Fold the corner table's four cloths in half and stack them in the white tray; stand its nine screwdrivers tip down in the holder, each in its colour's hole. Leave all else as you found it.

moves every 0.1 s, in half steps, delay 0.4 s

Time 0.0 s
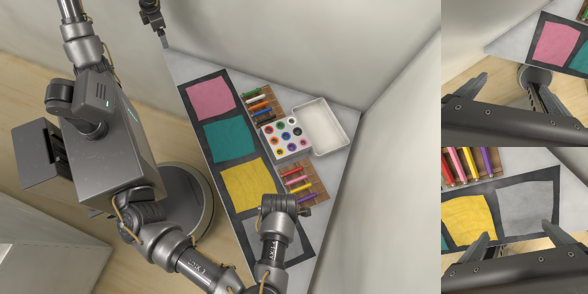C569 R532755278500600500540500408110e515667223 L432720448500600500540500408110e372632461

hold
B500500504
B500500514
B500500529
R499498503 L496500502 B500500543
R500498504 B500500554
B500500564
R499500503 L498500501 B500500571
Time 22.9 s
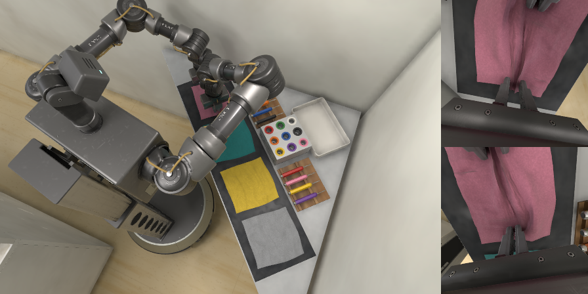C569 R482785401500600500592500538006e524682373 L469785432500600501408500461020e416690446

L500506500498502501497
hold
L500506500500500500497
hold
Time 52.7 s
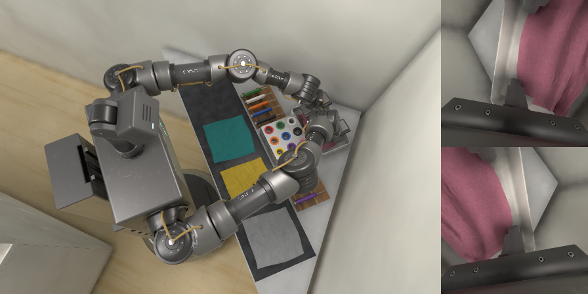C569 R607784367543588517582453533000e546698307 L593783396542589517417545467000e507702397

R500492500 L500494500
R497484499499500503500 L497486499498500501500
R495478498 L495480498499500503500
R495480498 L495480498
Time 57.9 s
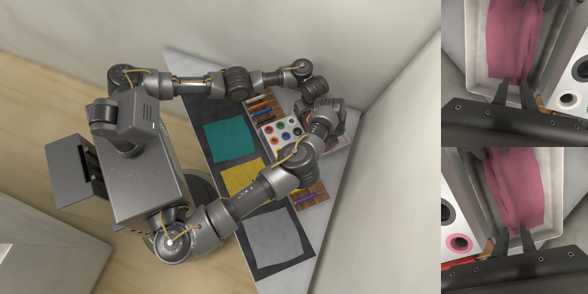C569 R589777358510599504592490537024e545691309 L576777389510599504408510463024e504723394

R487500493 L486500494 B509500500
R490502494 L488502495 B508500500
R492500497 L492500497 B505500500
R495498498
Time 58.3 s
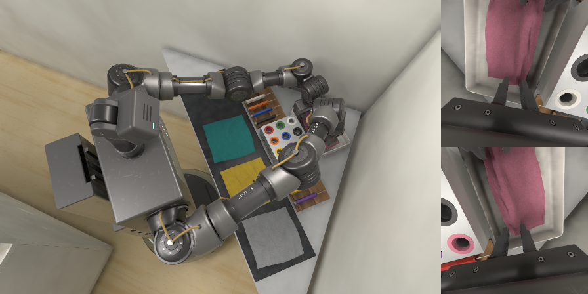C569 R588776358510599504592489537024e545690308 L576776389510599504408511463024e504723394

hold
hold
hold
hold
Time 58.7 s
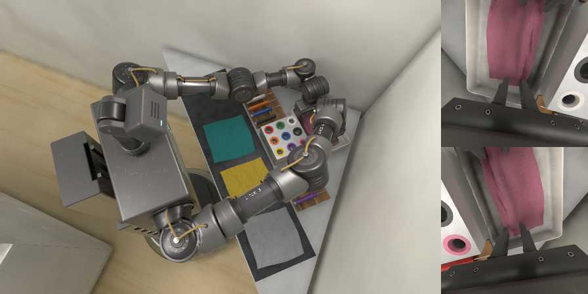C569 R589777358510599504592490537024e550689306 L577777390510599504408510463024e507725394

R500504500 L500504500
R500506500 L500506500499500503500
R500510500 L500510500496500506500
R502514499499500503500 L500512500497500508500
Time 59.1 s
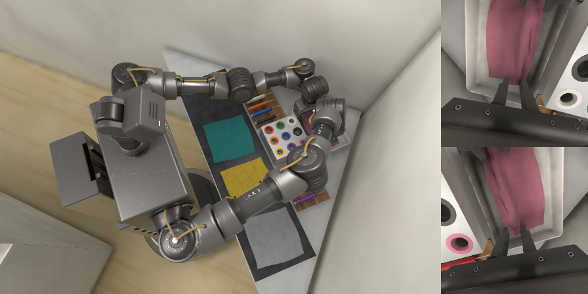C569 R589777358510599504592490537024e550689306 L576776389510599504408510463024e507725394

R502516499 L500516500497500508500
R502514499 L500514500496500506500
R500510500 L500512500496498504500
R500508500498500501500 L500510500499498503500
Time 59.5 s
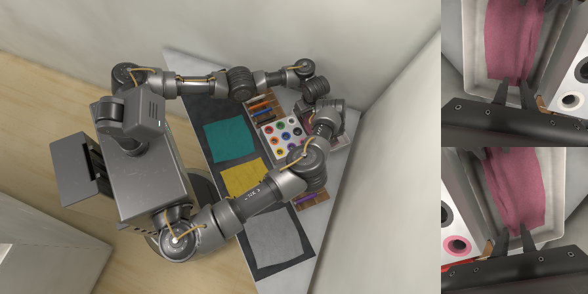C569 R589778358509599504592490537024e550690306 L576778389507600503407507463024e507724394

R500508500 L500508500501500502500
R498508501500500500500 L500508500
R500508500 L500508500498500501500
R500508500 L500508500
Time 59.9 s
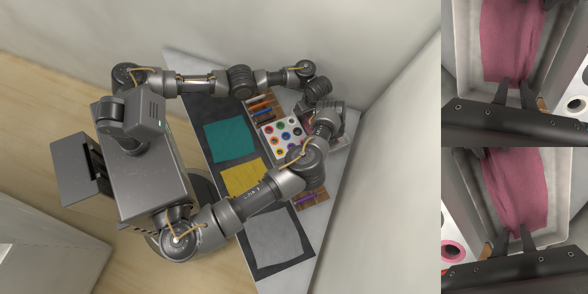C569 R589781358508600504592491537024e549692307 L576781389502600500407502462024e507722395

R500506500 L500506500
R500504500 L500506500
hold
hold
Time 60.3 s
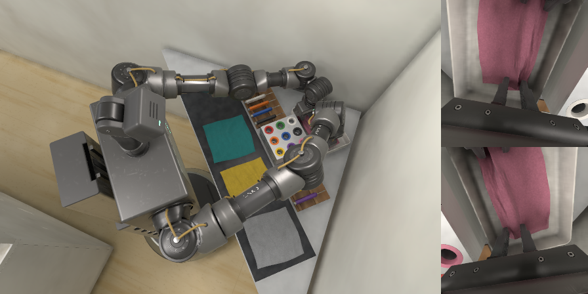C569 R589783358508600503592491537024e549694308 L576783390501600500407501462024e507723395

hold
R499500498500500500497 L500500500500500500497
R500500500500500500496
R500500500500500500508
R498500501500500500497 L500498500500500500497
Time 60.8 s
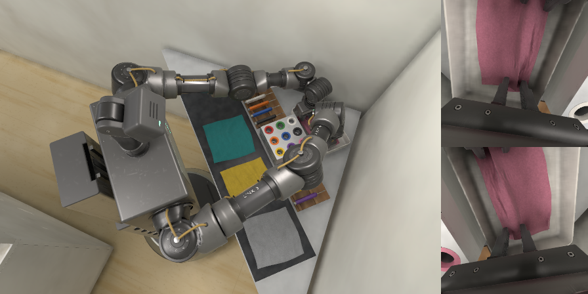C569 R589784358508600503592491537024e549695309 L577784390501600500407501462024e507723395

hold
R500498500 L499500498500500500497
R500498500500500500497 L499500498
L500500500500500500497
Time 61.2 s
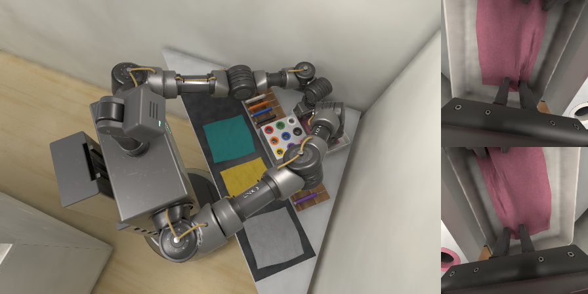C569 R589784358508600503592491537021e549695309 L577784390501600500407501462018e507723395

R500500500500500500497
L500500500500500500497
R499500498500500500497
L500498500500500500497
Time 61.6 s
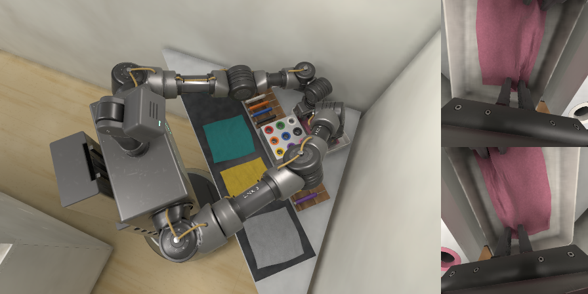C569 R589783358508600503592491537016e549695309 L577784389501600500407501462012e507723395

R500500500500500500497
hold
R500500500500500500497
hold
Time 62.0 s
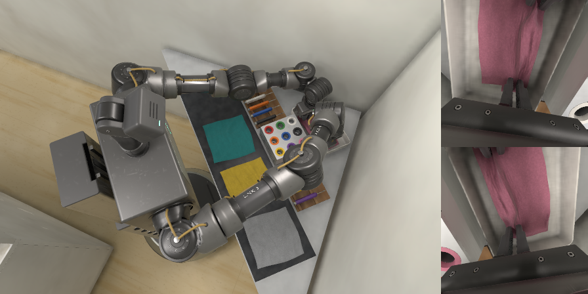C569 R589784358508600503592491537009e549695309 L577784389501600500407501462002e507723395

hold
R500500500500500500508
hold
hold
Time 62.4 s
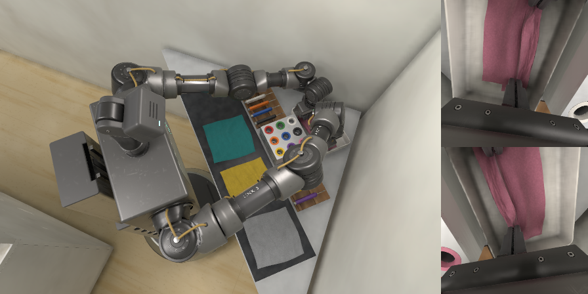C569 R589783358508600503592491537002e549695309 L577784390501600500407501462002e507723395

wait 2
R503494501501500497507 L500494500501500497497
R504488503 L503488501503500496500
R505478502503500496500 L506480504505500493500
R506474504502500495500 L508472503504500489507
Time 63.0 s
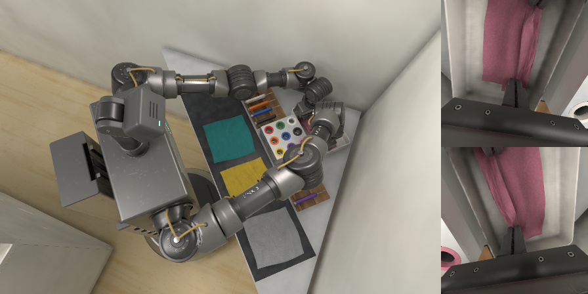C569 R589783358508600503592491537002e549695309 L577784390501600500407501462002e507723395

R508470503502500495500 L508470503504500489500
R509472504502500495500 L508470503504500489500
R511470504504500494500 L509470504505500488500
R509472504504500494500 L509472504505500488500
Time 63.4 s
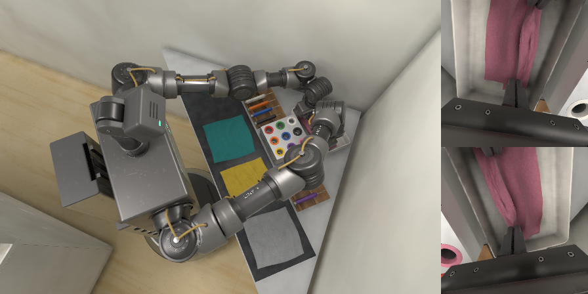C569 R590781359510599504592490537002e549693308 L577782390504600502407504462002e507723395

R511470504503500492500 L511472504504500489500
R512470505503500492500 L511472504504500491500
R512472505504500491500 L512470505504500491500
R512472505504500489500 L512470505504500491500
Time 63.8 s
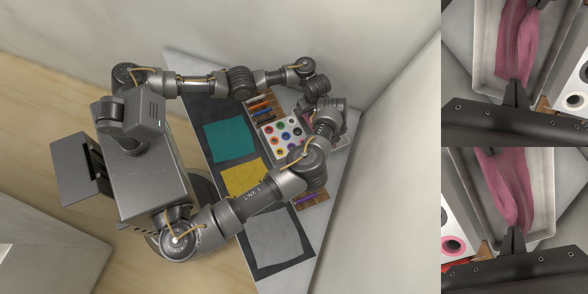C569 R592775359514599506592485537002e550689306 L579775391512599505408513463002e507724395

R513472504504500489500 L512472505504500489500
R512472505504500491500 L514472506504500489500e498508496
R513472507504500491500 L514472506504500489500e497512495
R514472506504500489500 L514472506505500488500e497510495
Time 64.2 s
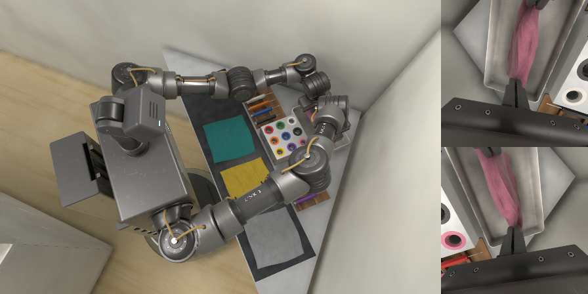C569 R594769360520598508591479537002e551685304 L582769391520598508409521463002e507724394

R519474506505500488500 L517474507505500488500e497510499
R522476509505500488500 L521476510505500488500e496510504
R525478510504500487500 L525480510505500488500e496510513
R524482512504500487500 L526484512506500486500e496504518
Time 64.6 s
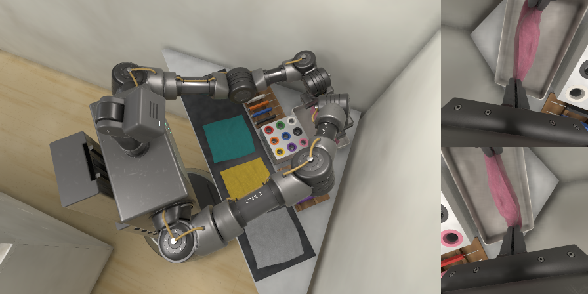C569 R597763362527596511589471536002e551681301 L585763393527596510411529464002e507724393

R521488510505500488500 L521488510505500488500
R515490508504500491500 L515490508503502492500
R508494503 L508494503500500496500
hold
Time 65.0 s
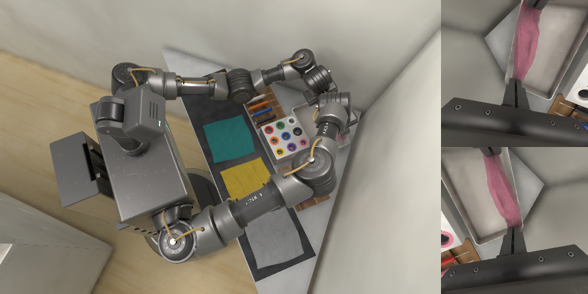C569 R601758363535593514586463535002e551679300 L589758394534593514414537465002e506726394

hold
hold
hold
hold
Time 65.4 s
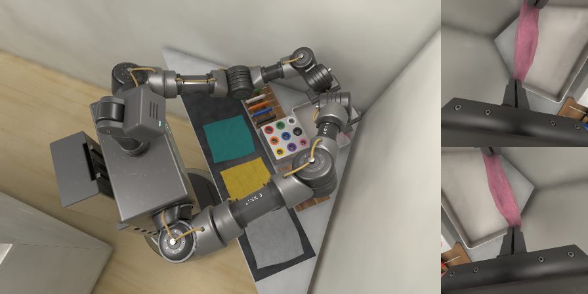C569 R605756365541590516583456534002e552678300 L592756396540590516417543466002e506726397

hold
hold
hold
hold
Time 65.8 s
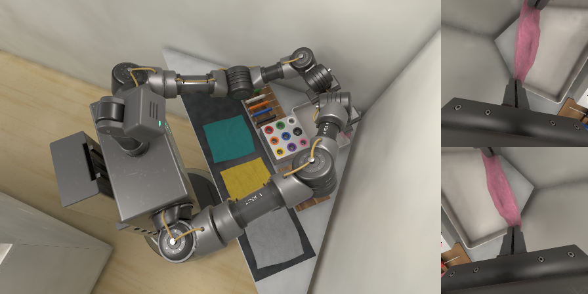C569 R605756365541590516583456534002e552678300 L592756396540590516417544466002e506726397

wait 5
L500498500e505476515
Le509456522
Le509450522
Le507454523
Le506452521
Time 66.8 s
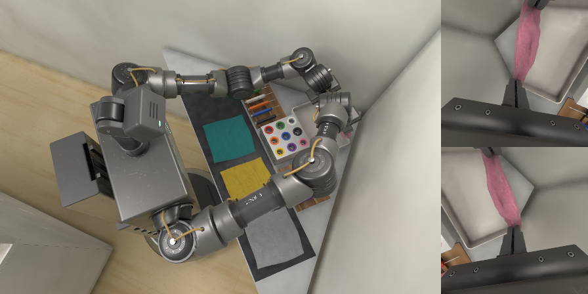C569 R605756365540590516583456534002e552678300 L592756396540590516417544466002e506726397

Le505454520
Le505458513
Le504462512
L500498500500502500500e502462508
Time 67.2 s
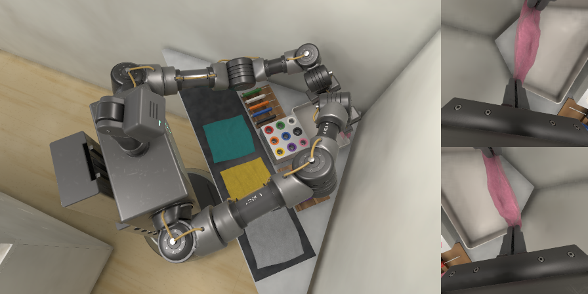C569 R605756365541590516583456534002e552678300 L592756396541590517417544466002e507717401

Le502462513
Le501462511
L499500498e501464506
Le502466504
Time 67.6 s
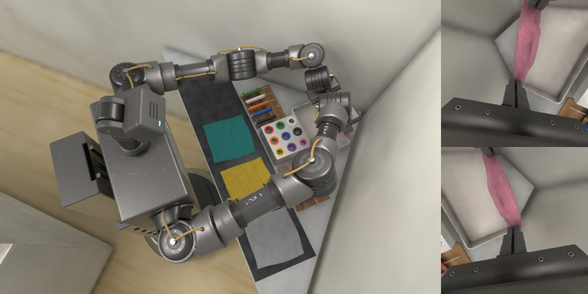C569 R605756365541590516583456534002e552678300 L592756396541590516417544466002e508708404

Le502466504
Le501464502
Le500460500
Le501462497
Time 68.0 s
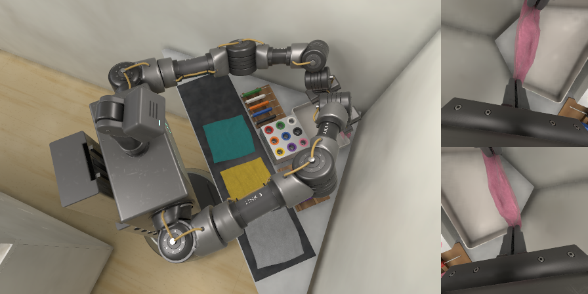C569 R605756365540590516583456534002e552678300 L592756396541590516417544466002e508700406

Le497462499
Le498462496
Le500460491
Le497458490
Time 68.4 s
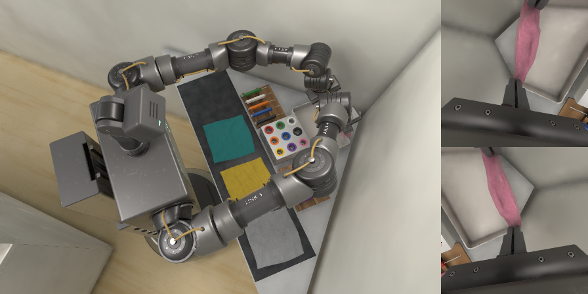C569 R605756365540590516583456534002e552678300 L592756396541590516417544466002e508693407

Le497464490
hold
hold
hold
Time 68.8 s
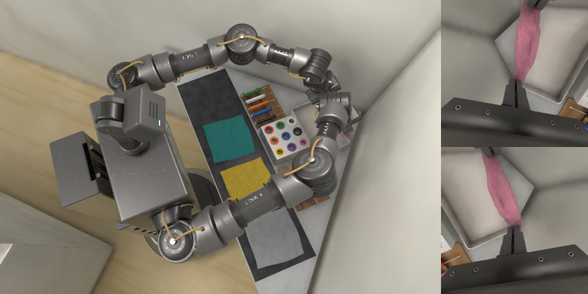C569 R605756365540590516583456534002e552678300 L592756396541590516417544466002e508685406

hold
hold
hold
L498500501
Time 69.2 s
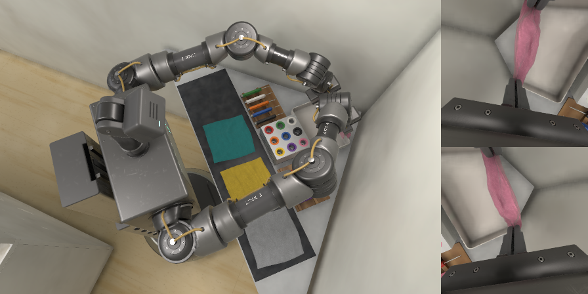C569 R605756365541590516583456534002e552678300 L592756396541590516417544467002e508680404

hold
R500502500 L500502500
R500508500 L500506500
R500514500 L498514501
R498520501 L496520502
R498522501 L496524502
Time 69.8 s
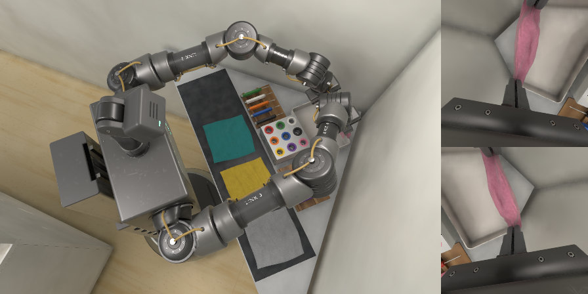C569 R605756365541590516583456534002e552678300 L592756396541590516417544467002e508680405

R498524501 L497524504
R495524498 L496524500500498500500
R492522497498502501500 L492522497499498503500
R488520495499502503500 L489520496500500504500
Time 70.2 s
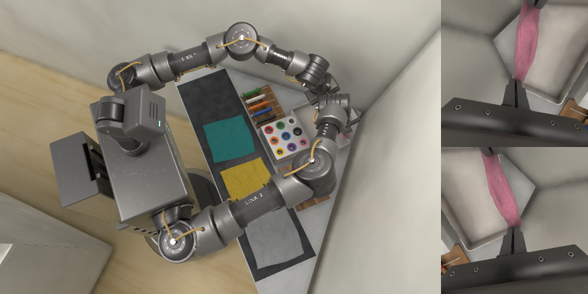C569 R605759365540590516583456534002e552680300 L592759396541590516416544467002e508682405

R486520494498500505500e501506502 L485520496498500505500
R485520492497500508500e499502503 L483520493496500506500
R483518493497500508500 L482518491497500508500
R481518494496500506500 L481518494497500508500e501502497
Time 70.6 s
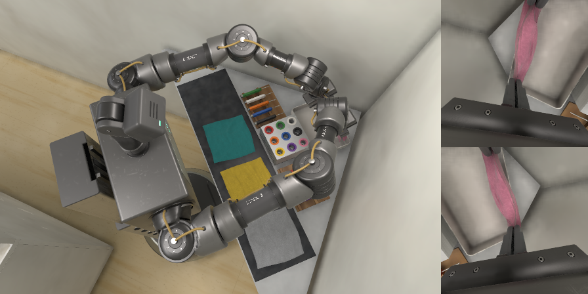C569 R604764365540590516584457533002e552683300 L591764396540590516417543466002e508685406

R482518491496500506500 L481518494496500506500
R482518491496500506500 L483518493496500506500
R482518491497500508500 L482520491497500508500
R483518493497500508500 L483518493497500508500
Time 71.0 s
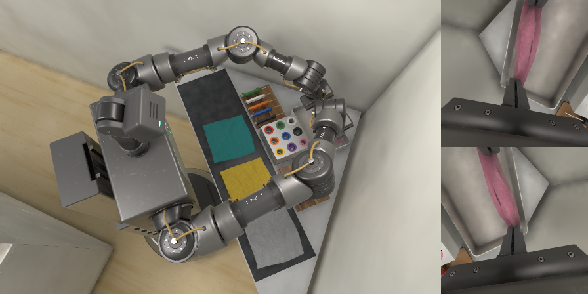C569 R601768364536592514586461534002e552684300 L588768395536592515415539465002e508687406

R483518493497500508500 L483516493497500508500
R481518494497500508500 L481518494497500508500
R481518494497500508500 L480518492497500508500
R483518493497500508500 L483518493497500508500
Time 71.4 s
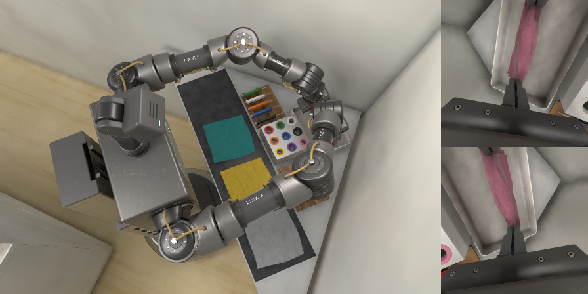C569 R597772362532594512587466535002e553686300 L584772393531594513413533464002e508688406

R482518491495500507500 L483518493497500508500
R482518491495500507500 L482520491497500508500
R483520493497500508500 L482518491496500506500
R486518494497500508500 L483516493496500506500
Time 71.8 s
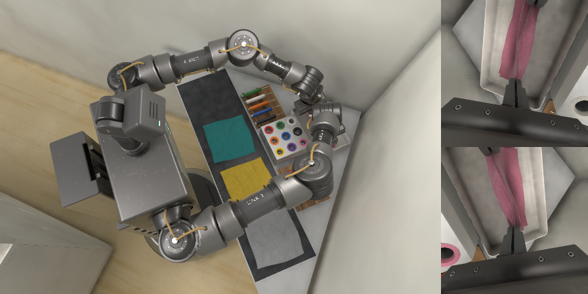C569 R593776360526596510589472535002e553688300 L580776392525596511411528464002e509690406

R488512495498500505500 L487512496498500505500
R491506496 L492508497
L496504497499500503500
L499500498
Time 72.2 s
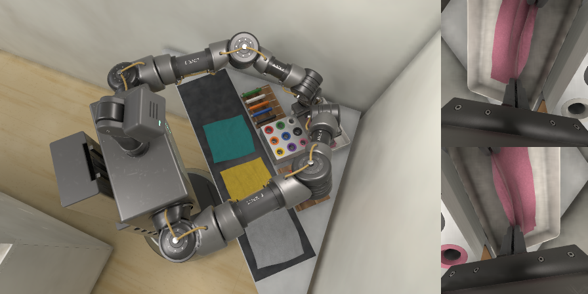C569 R590780359521598508591478536002e553690301 L577780390520598509410522463002e509692405

R500500500
hold
R500500500500500500518 L500500500500500500518
hold
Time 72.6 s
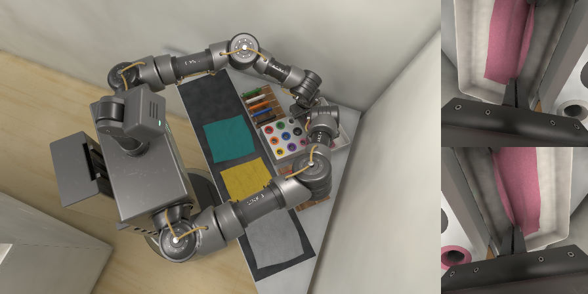C569 R588782358518598507591480536002e553691301 L575782390517598508409519463002e509694405

hold
hold
hold
R498500501
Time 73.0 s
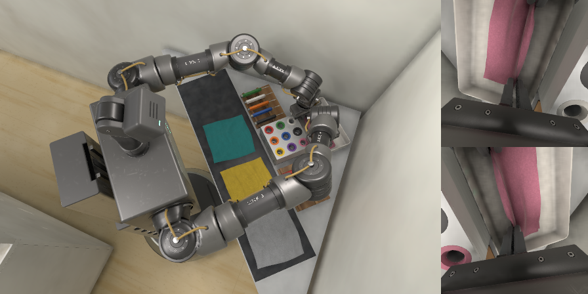C569 R588782358518598507591480536003e553691301 L575782390517598507409519463015e509694405

hold
hold
hold
hold
R500490500 L501490502
